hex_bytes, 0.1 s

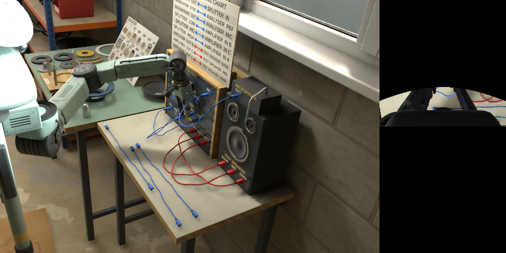R 38 815 1437, 18 98 11, 50 0 -87, 21. Base. Camera 954, 4 52 85, 100 -7 0

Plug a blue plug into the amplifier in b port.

79F800798800800800D33800800800
